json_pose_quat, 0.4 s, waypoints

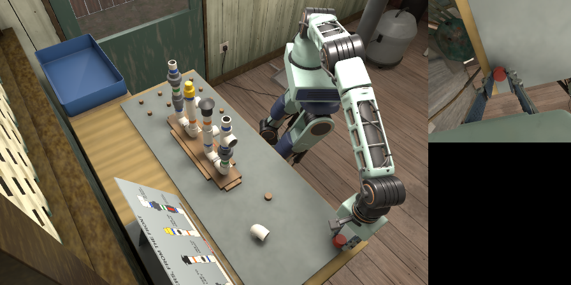R 11 673 52, 0 0 -100, 58 -81 0, 33. Base. Camera 362 1001 926, 3 -61 -79, -100 -3 -1
{"arm": {"position": [0.011, 0.673, 0.052], "rotation": [0.001, -0.952, -0.307, 0.001], "gripper": 0.033}, "base": [0.000, 0.000, 0.000]}

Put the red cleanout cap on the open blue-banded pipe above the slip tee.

{"arm": {"position": [0.102, 0.613, 0.175], "rotation": [0.001, -0.957, -0.290, 0.003], "gripper": 0.000}}
